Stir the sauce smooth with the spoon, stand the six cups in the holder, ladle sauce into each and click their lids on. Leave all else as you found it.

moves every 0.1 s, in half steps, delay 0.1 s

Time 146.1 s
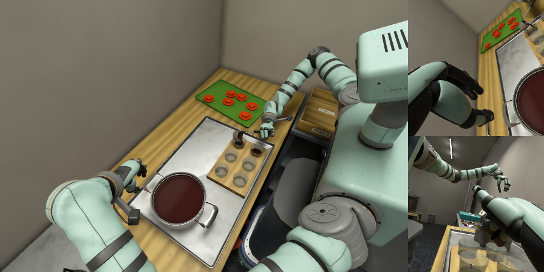C550 R559667377494559419436435458000t554580567i519538547m504538545e621611455 L452619312499598518483517403027t512481605i517442605m504441605e497608239

R509534493526500529500
R507532495522500526500
R505526497517500519500
R504516501512500512500
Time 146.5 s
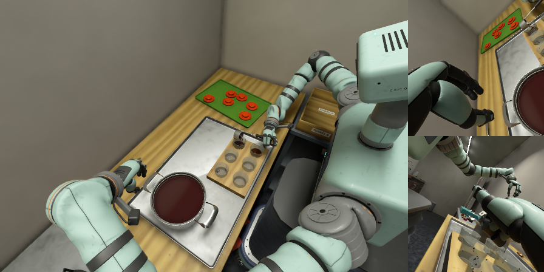C550 R560675376481569430450432447000t554580567i519538547m504538545e623616455 L452619312499598518483517403027t512481605i517442605m504441605e497608239

R502506500507500507500
hold
hold
hold
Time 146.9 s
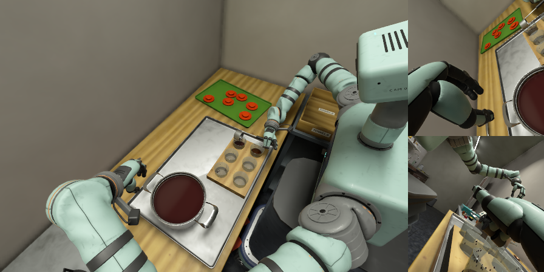C550 R560677377478571433452432444000t554580567i519538547m504538545e623616455 L452619312499598518483517403027t512481605i517442605m504441605e497608239

hold
hold
R500498500
hold
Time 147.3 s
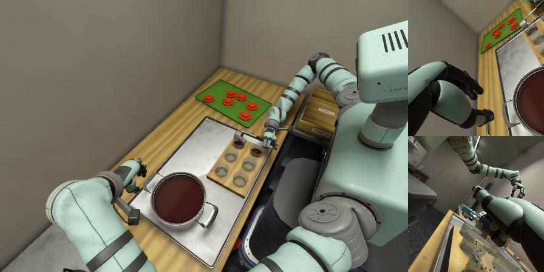C550 R560677377478571433452433444000t554580567i519538547m504538545e623617455 L452619312499598518483517403027t512481605i517442605m504441605e497608239

hold
hold
hold
hold
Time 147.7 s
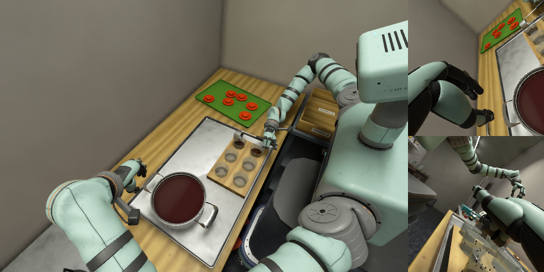C550 R560677377478571433452433444000t554580567i519538547m504538545e623617455 L452619312499598518483517403027t512481605i517442605m504441605e497608239

hold
hold
hold
hold
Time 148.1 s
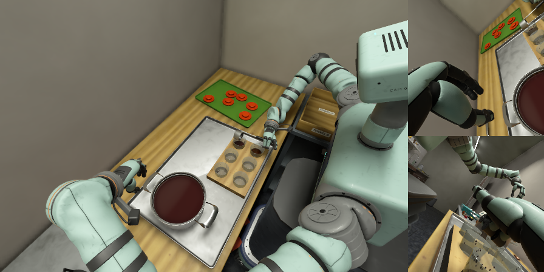C550 R560677377478571433452433444000t554580567i519538547m504538545e623617455 L452619312499598518483517403027t512481605i517442605m504441605e497608239

hold
R502482498495500493500
R502464500488500486500
R500450502481500479500
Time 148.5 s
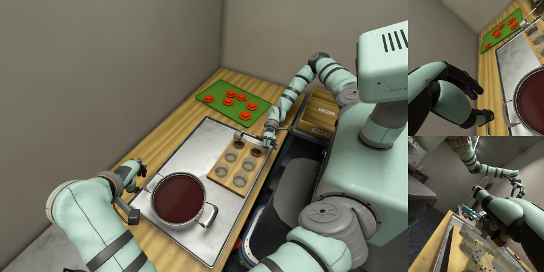C550 R560675376481570431450433446000t554580567i519538547m504538545e623614455 L452619312499598518483517403027t512481605i517442605m504441605e497608239

R496442501476500474500
R488440496476498474500
R482442489478496474500
R466450470482494475500
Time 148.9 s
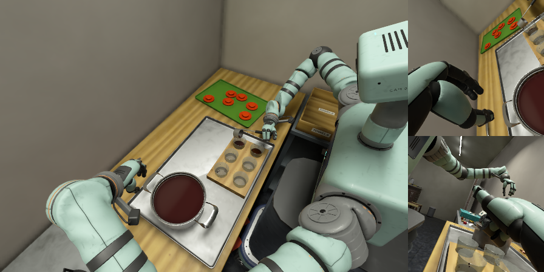C550 R558662376494560420437436456000t554580567i519538547m504538545e620608455 L452619312499598518483517403027t512481605i517442605m504441605e497608239

R451458451484490477500e420492491
R441460439486488477500e404496482
R436458435486488477500e399500473
R432458432484488477500e398498467
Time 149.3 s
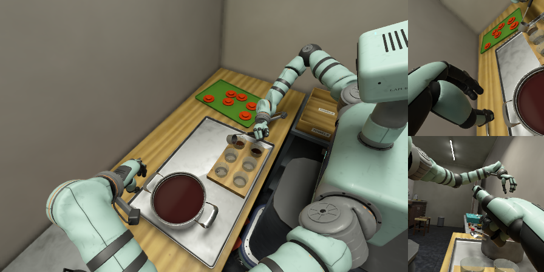C550 R547653365512549414429443458000t554580567i519538547m504538545e600606451 L452619312499598518483517403027t512481605i517442605m504441605e497608239

R430458432484488477500
R428458433486488477500
R428460435484488475500
R426462435484488475500
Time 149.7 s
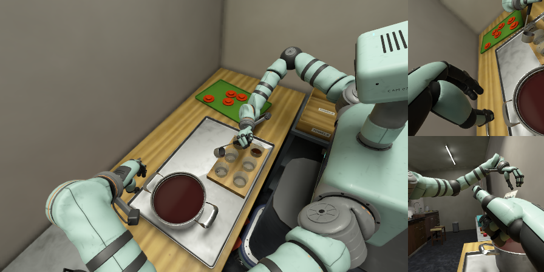C550 R532644350529534411423452457000t554580567i519538547m504538545e578605440 L452619312499598518483517403027t512481605i517442605m504441605e497608239

R424466435486490477500
R420470434486490475500
R418476434486490473500
R416486435487490471500
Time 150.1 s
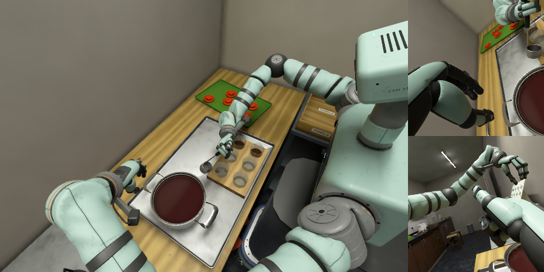C550 R514637336544517412419463453000t554580567i519538547m504538545e561606422 L452619312499598518483517403027t512481605i517442605m504441605e497608239

R419498440487490471500
R440520458488494474500
R461544479491498478500
R474556496493500483500
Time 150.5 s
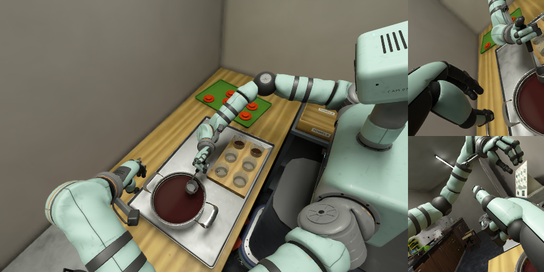C550 R498639325552499415417477450000t554580567i519538547m504538545e551615404 L451619312499598518483517403027t512481605i517442605m504441605e497608239

R485560504495502483500
R491550505496504487500
R495534503497502493500
R500516502
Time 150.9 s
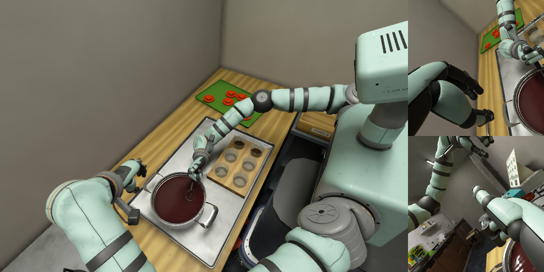C550 R494650325551489415414484451000t554580567i519538547m504538545e551626397 L452619312499598518483517403027t512481605i517442605m504441605e497608239

R502500500
R504484501
R504468501500502498500
R504454503e496462512
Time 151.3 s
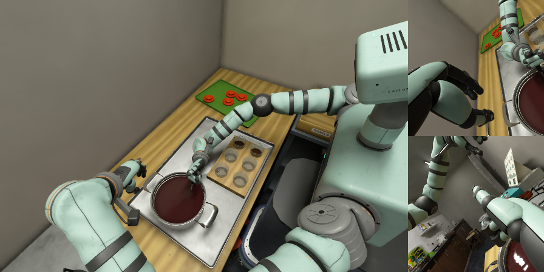C550 R494650325551489415414484451000t554580567i519538547m504538545e551624398 L452619312499598518483517403027t512481605i517442605m504441605e497608239

R504444501
R504440501
R504440501
R504450501
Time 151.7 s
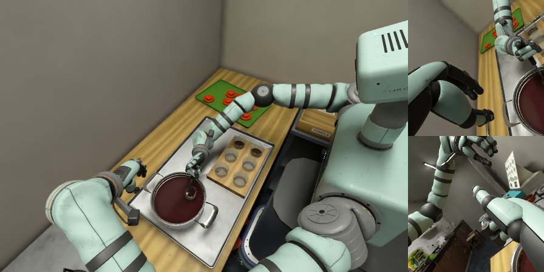C550 R494638325550489414414485452000t554580567i519538547m504538545e551614402 L452619312499598518483517403027t512481605i517442605m504441605e497608239

R504462503
R504478501500498502500
hold
hold
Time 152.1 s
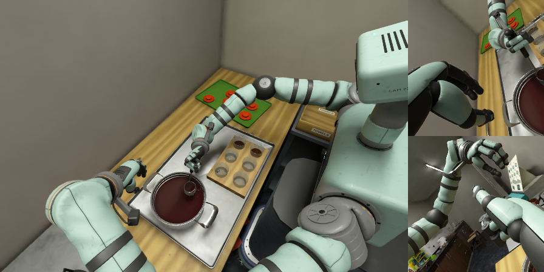C550 R494632325551489415414485451000t554580567i519538547m504538545e551611403 L452619312499598518483517403027t512481605i517442605m504441605e497608239

hold
hold
hold
hold
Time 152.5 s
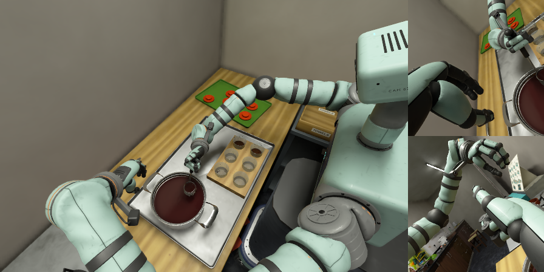C550 R494632325551489415414485451000t554580567i519538547m504538545e551611403 L452619312499598518483517403027t512481605i517442605m504441605e497608239

hold
hold
hold
R505496507499500494500
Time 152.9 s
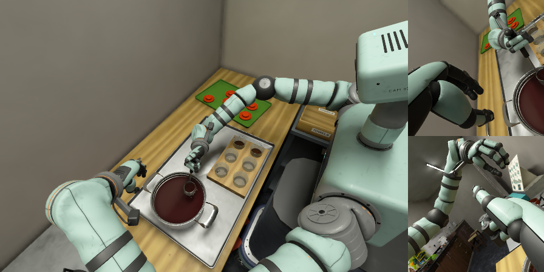C550 R494632325551489415414485451000t554580567i519538547m504538545e551611403 L452619312499598518483517403027t512481605i517442605m504441605e497608239

R506494515496502487500
R514494527494502485500
R526496537493500483500
R547496546496500489500
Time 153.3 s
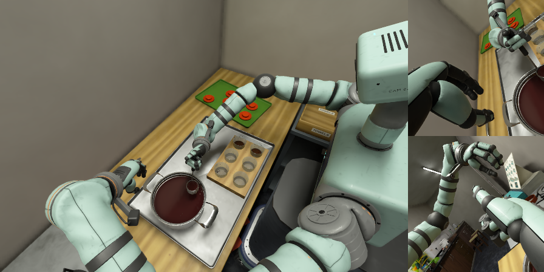C550 R495632330549481415413492452000t554580567i519538547m504538545e553610409 L452619312499598518483517403027t512481605i517442605m504441605e497608239

R567498550
R573500549e533484560
R569504546e534486552
R568508544
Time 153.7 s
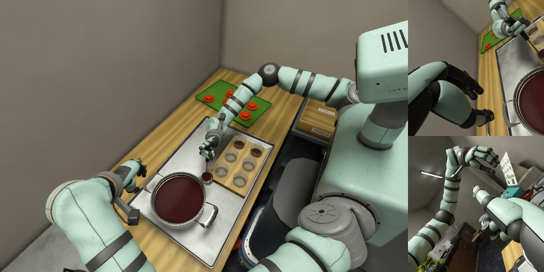C550 R511632341547478415412494453000t554580567i519538547m504538545e561606423 L452619312499598518483517403027t512481605i517442605m504441605e497608239

R568510544500498500500
R567510546
R567510546
R567510546
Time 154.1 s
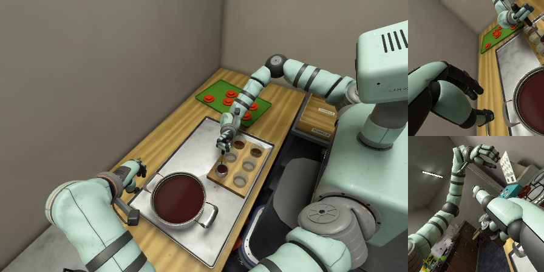C550 R523635350547478414412495453000t554580567i519538547m504538545e571605435 L452619312499598518483517403027t512481605i517442605m504441605e497608239

R568510544500500502500
R568510544
R568510544
R564510541501498504500e544494528
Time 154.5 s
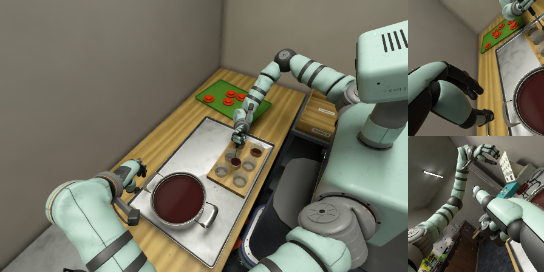C550 R537638359546478414411495454000t554580567i519538547m504538545e583605443 L452619312499598518483517403027t512481605i517442605m504441605e497608239

R559510534503498509500e537494520
R552512517507498519500
R547512500511498530500
R542514491512498535500
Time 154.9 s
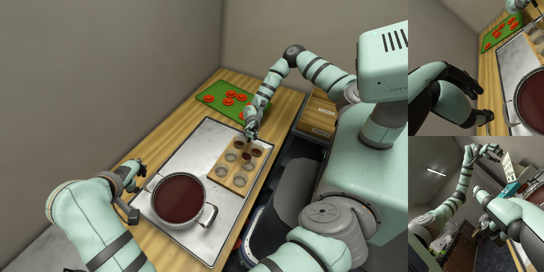C550 R550641364548486413412488453000t554580567i519538547m504538545e591604447 L452619312499598518483517403027t512481605i517442605m504441605e497608239

R538516488512498537500
R537518488512498537500
R536520490512500537500
R534522490512500535500
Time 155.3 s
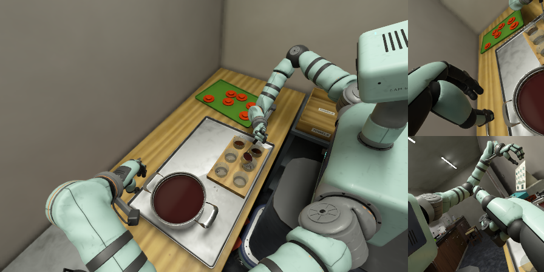C550 R558646362549508413419469451000t554580567i519538547m504538545e595606449 L452619312499598518483517403027t512481605i517442605m504441605e497608239

R532522489512498535500
R532524489512498537500
R530526491512500537500
R530526493512500535500
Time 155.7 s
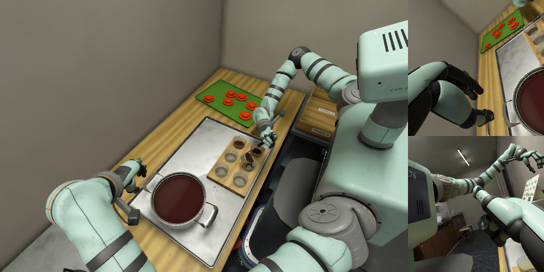C550 R564653359545529415429453447000t554580567i519538547m504538545e599608451 L452619312499598518483517403027t512481605i517442605m504441605e497608239

R528526492512500535500
R526530492512500535500
R523532494514500537500
R519532495514500537500
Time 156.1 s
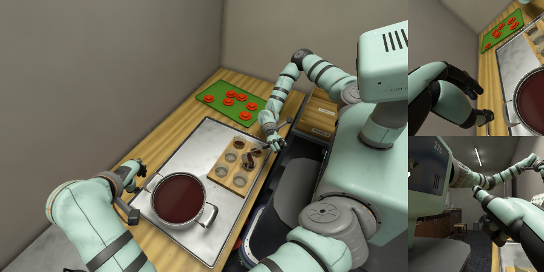C550 R569660358534547419443442442000t554580567i519538547m504538545e603612452 L452619312499598518483517403027t512481605i517442605m504441605e497608239

R517532495512498535500
R515534494512498535500
R513536496512500535500
R511536498512500535500
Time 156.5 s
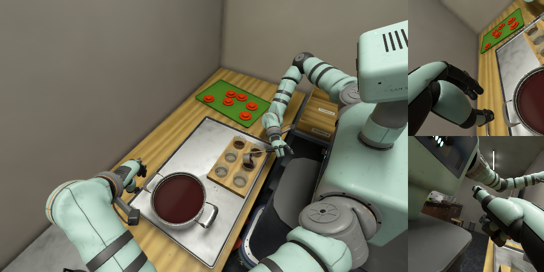C550 R572669357520562424460434436000t554580567i519538547m504538545e606617452 L452619312499598518483517403027t512481605i517442605m504441605e497608239

R508534499513500533500
R506526499510500526500
R504516499505500517500
R502506500503500509500
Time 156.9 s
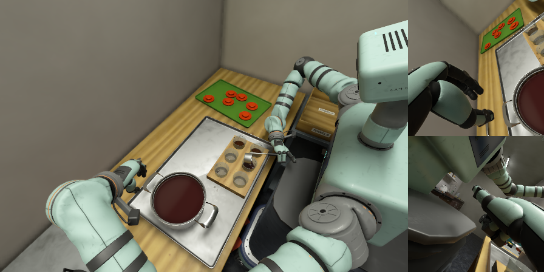C550 R573677356504571430475432431000t554580567i519538547m504538545e608621452 L452619312499598518483517403027t512481605i517442605m504441605e497608239

hold
hold
hold
hold
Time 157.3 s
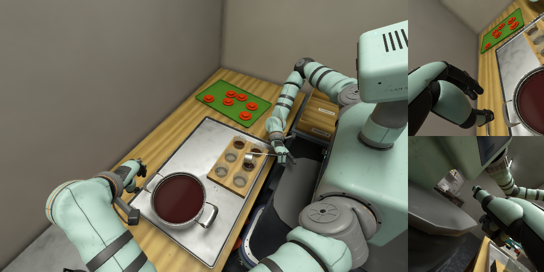C550 R573677357504571430476432430000t554580567i519538547m504538545e608621452 L452619312499598518483517403027t512481605i517442605m504441605e497608239

hold
hold
hold
hold
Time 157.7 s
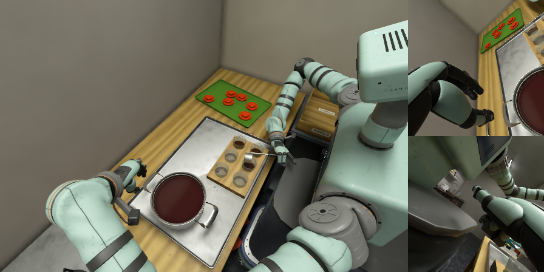C550 R573677357504571430476432430000t554580567i519538547m504538545e608621452 L452619312499598518483517403027t512481605i517442605m504441605e497608239

hold
R502482500497500491500
R502466500495500483500e486474500
R498454500492500476500
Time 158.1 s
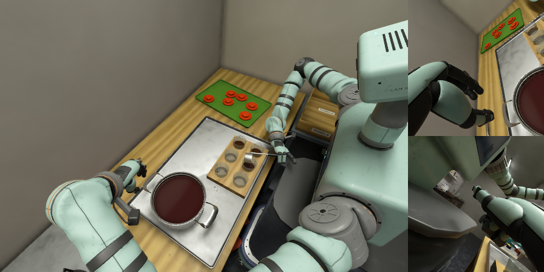C550 R573675357507570429473433431000t554580567i519538547m504538545e607618453 L452619312499598518483517403027t512481605i517442605m504441605e497608239

R494446501489500470500
R486442500488500465500
R477442492488500465500
R457448481489500470500
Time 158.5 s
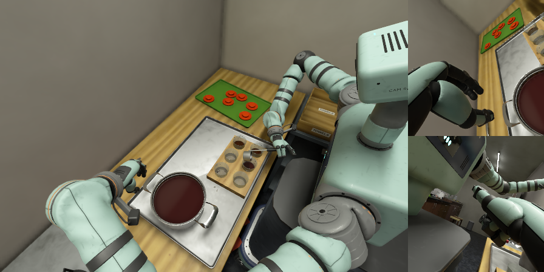C550 R570663356523560423457436437000t554580567i519538547m504538545e603610452 L452619312499598518483517403027t512481605i517442605m504441605e497608239

R436454469490500472500
R423456461490500472500
R418456456489500472500
R416456456489500472500
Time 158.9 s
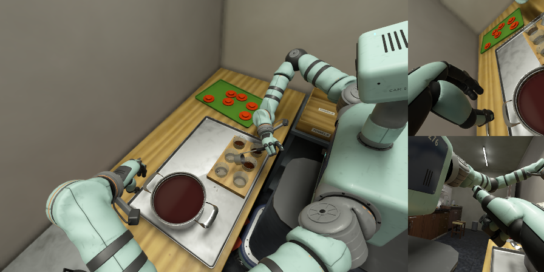C550 R556653349536547420443443441000t554580567i519538547m504538545e587608446 L452619312499598518483517403027t512481605i517442605m504441605e497608239

R416458458490502472500
R414458459490502472500
R411460461488502474500
R409464460490502474500
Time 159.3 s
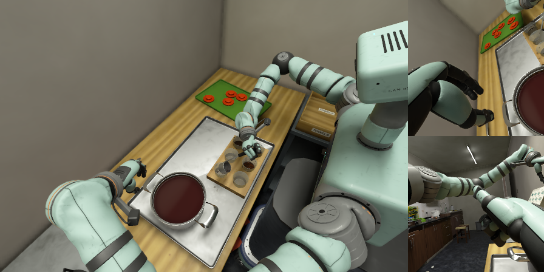C550 R537643340546531417432453444000t554580567i519538547m504538545e572607435 L452619312499598518483517403027t512481605i517442605m504441605e497608239

R409468460490502472500
R409474460490502472500
R407482460490504472500
R405490460490504472500
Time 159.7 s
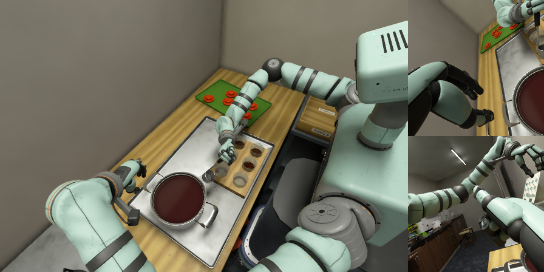C550 R516637331551514415423465447000t554580567i519538547m504538545e559608420 L452619312499598518483517403027t512481605i517442605m504441605e497608239

R409502462490502474500
R433524475492502476500
R459546489493504479500
R473558502495504483500
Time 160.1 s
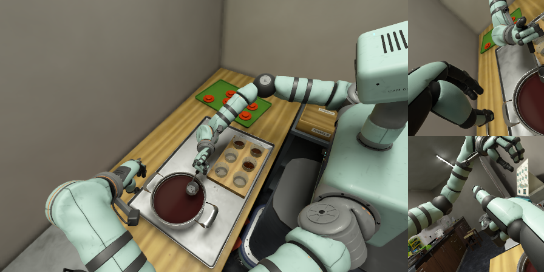C550 R498639325552498415417477449000t554580567i519538547m504538545e552617404 L451619312499598518483517403027t512481605i517442605m504441605e497608239

R485560506494502485500
R491548505496502489500
R495532503497502491500
R500514502
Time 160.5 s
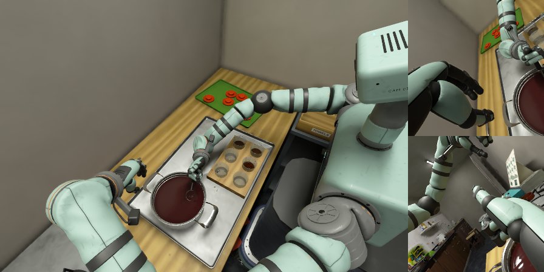C550 R494650326551489415414484451000t554580567i519538547m504538545e551627397 L452619312499598518483517403027t512481605i517442605m504441605e497608239

hold
R504484501
R504468501e495474505
R504454501
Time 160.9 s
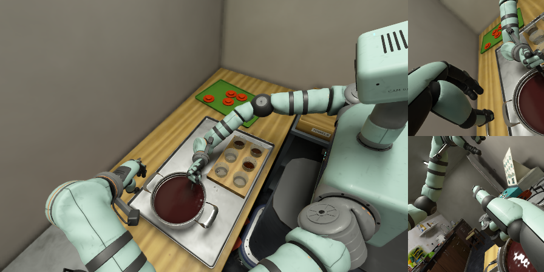C550 R494650326550488414414485451000t554580567i519538547m504538545e551625398 L452619312499598518483517403027t512481605i517442605m504441605e497608239

R504444501
R504440501
R504440501
R506450501
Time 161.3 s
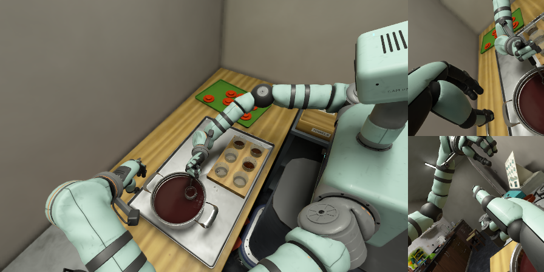C550 R494638325550489414414485451000t554580567i519538547m504538545e551615402 L452619312499598518483517403027t512481605i517442605m504441605e497608239

R504462501
R504478501
hold
hold
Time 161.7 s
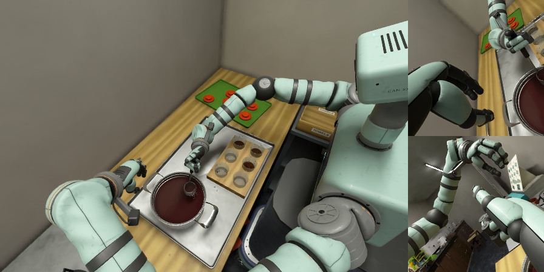C550 R494632326550489414414485451000t554580567i519538547m504538545e551612404 L452619312499598518483517403027t512481605i517442605m504441605e497608239

hold
hold
hold
R506496501
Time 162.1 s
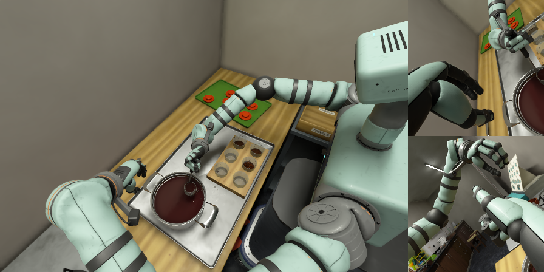C550 R494632326551488414414485451000t554580567i519538547m504538545e551612404 L452619312499598518483517403027t512481605i517442605m504441605e497608239

hold
hold
hold
hold
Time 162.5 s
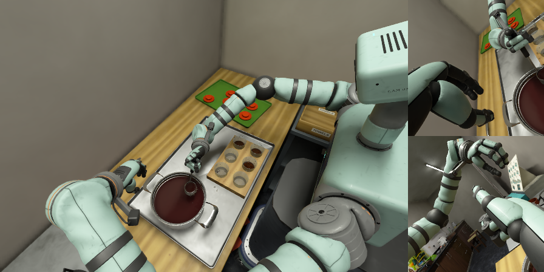C550 R494632326550488414414485451000t554580567i519538547m504538545e551612404 L452619312499598518483517403027t512481605i517442605m504441605e497608239

hold
hold
hold
hold
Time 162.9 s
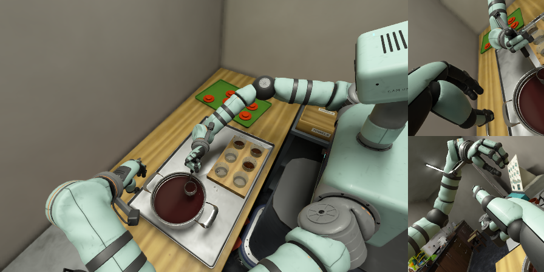C550 R494632326551488414414485451000t554580567i519538547m504538545e551612404 L452619312499598518483517403027t512481605i517442605m504441605e497608239

hold
hold
R501494508499500494500
R501494520496500487500
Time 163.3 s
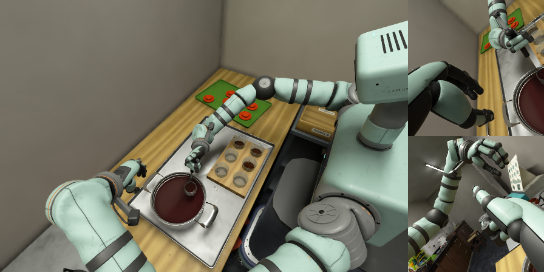C550 R494632326550488415414486451000t554580567i519538547m504538545e551612404 L452619312499598518483517403027t512481605i517442605m504441605e497608239

R508494536494502485500
R518494550494506485500
R534494562496508489500
R549498569498508498500
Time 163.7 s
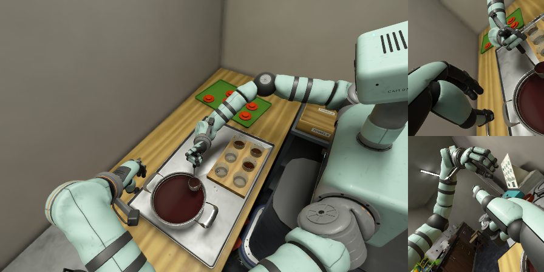C550 R496632335546479414411494454000t554580567i519538547m504538545e556610415 L452619312499598518483517403027t512481605i517442605m504441605e497608239

R554502568500508500500e540486565
R554506566500506500500
R552510563500506502500
R550512563500506502500
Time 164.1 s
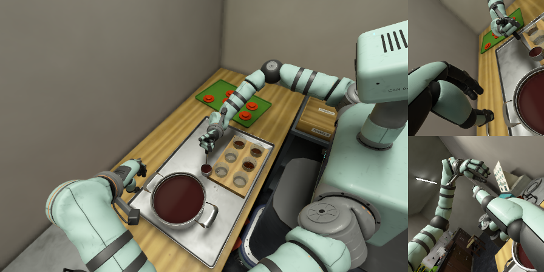C550 R507633349540478411408495460000t554580567i519538547m504538545e566608429 L452619312499598518483517403027t512481605i517442605m504441605e497608239

R550512563500506500500
R552512563500506502500
R552512563500506502500
R550512563500506502500
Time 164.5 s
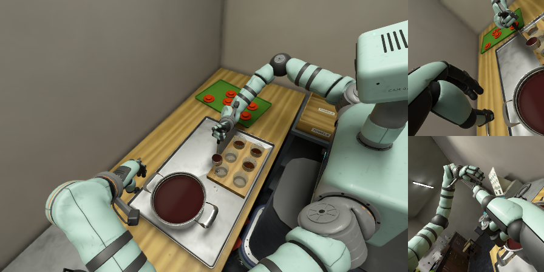C550 R517636363534478409406494466000t554580567i519538547m504538545e578607440 L452619312499598518483517403027t512481605i517442605m504441605e497608239

R549512561500504502500
R546512554502504502500e540496525
R544512530508504513500
R544512503514500527500
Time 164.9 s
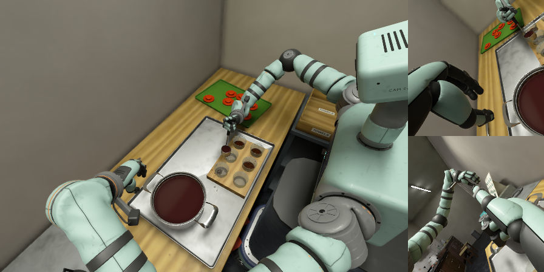C550 R527640375530480407405493471000t554580567i519538547m504538545e589607447 L452619312499598518483517403027t512481605i517442605m504441605e497608239

R540514490517500531500
R537516484519500534500
R536516482521498534500
R534520481519498534500
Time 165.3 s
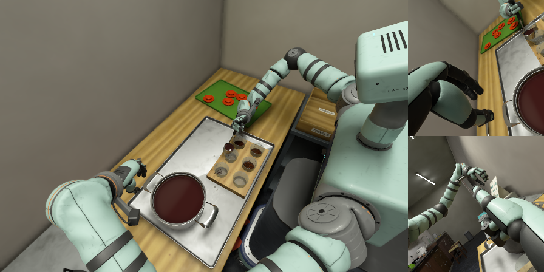C550 R536644372532501405408475469000t554580567i519538547m504538545e593608449 L452619312499598518483517403027t512481605i517442605m504441605e497608239

R531522483519500534500
R531522483519500534500
R531524485519498532500
R529524485521500532500
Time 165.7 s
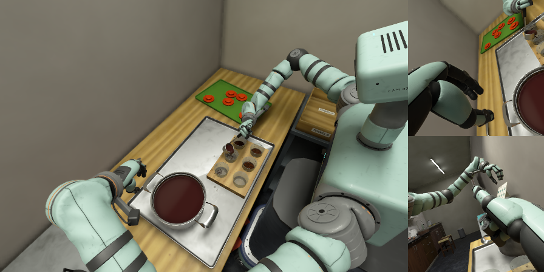C550 R542650368529522407417458464000t554580567i519538547m504538545e596610450 L452619312499598518483517403027t512481605i517442605m504441605e497608239

R527526486521500534500
R526528488519498534500
R524530488519500532500
R522530489519500534500
